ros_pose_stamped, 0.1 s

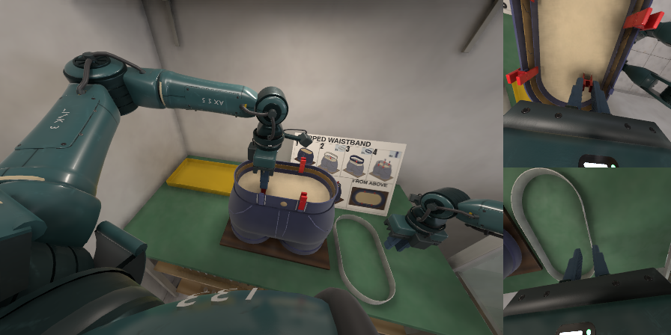R 506 -257 98, 0 0 -100, 21 -98 0, 20. L 423 143 281, 0 1 -100, -98 -21 0, 16. Base. Head 25 40. Camera 106 36 610, 69 32 -64, 42 -91 0
right_pose: {position: {x: 0.5057, y: -0.2575, z: 0.0980}, orientation: {x: -0.995, y: -0.105, z: -0.001, w: 0.000}}
right_gripper: {position: 0.0199}
left_pose: {position: {x: 0.4225, y: 0.1428, z: 0.2814}, orientation: {x: -0.778, y: 0.628, z: 0.005, w: 0.002}}
left_gripper: {position: 0.0164}
base: {forward: 0.0000, left: 0.0000, turn_left: 0.000}
head: {pan: 0.436, tilt: 0.699}

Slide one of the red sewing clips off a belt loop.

right_pose: {position: {x: 0.5056, y: -0.2575, z: 0.0981}, orientation: {x: -0.994, y: -0.105, z: -0.001, w: 0.000}}
left_pose: {position: {x: 0.4225, y: 0.1428, z: 0.2804}, orientation: {x: -0.778, y: 0.628, z: 0.004, w: 0.001}}
left_gripper: {position: 0.0324}
base: {forward: -0.0001, left: 0.0001, turn_left: 0.000}
head: {pan: 0.433, tilt: 0.699}
